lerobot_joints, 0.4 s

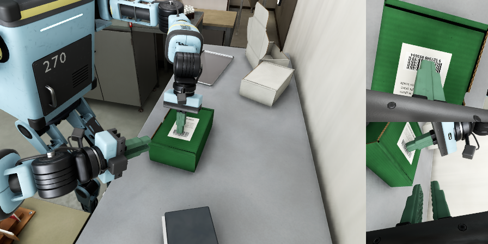R joints 61 64 -53 106 -49 32 24, 514 -200 178, 41 87 -27, 10 25 96, 14. L joints 104 11 -97 73 96 -67 -25, 539 -29 94, 3 -28 -96, -100 -7 -1, 0. Torso joints 477. Base. Camera 756 -536 600, -29 70 -65, 92 38 1
{"right_j1.pos": 60.7, "right_j2.pos": 63.8, "right_j3.pos": -53.3, "right_j4.pos": 106.1, "right_j5.pos": -49.0, "right_j6.pos": 32.3, "right_j7.pos": 24.3, "right_grip.pos": 13, "left_j1.pos": 103.6, "left_j2.pos": 10.8, "left_j3.pos": -96.5, "left_j4.pos": 73.1, "left_j5.pos": 95.7, "left_j6.pos": -67.3, "left_j7.pos": -25.2, "left_grip.pos": 0, "t1.pos": 476.7, "forward.pos": 0.0, "left.pos": 0.0, "turn_left.pos": 0.0}

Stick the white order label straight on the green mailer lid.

{"right_j1.pos": 60.9, "right_j2.pos": 63.7, "right_j3.pos": -53.0, "right_j4.pos": 105.6, "right_j5.pos": -48.8, "right_j6.pos": 32.8, "right_j7.pos": 24.2, "right_grip.pos": 13, "left_j1.pos": 103.2, "left_j2.pos": 10.6, "left_j3.pos": -96.8, "left_j4.pos": 72.7, "left_j5.pos": 95.6, "left_j6.pos": -67.0, "left_j7.pos": -25.4, "left_grip.pos": 0, "t1.pos": 476.0, "forward.pos": 0.0, "left.pos": 0.0, "turn_left.pos": 0.0}
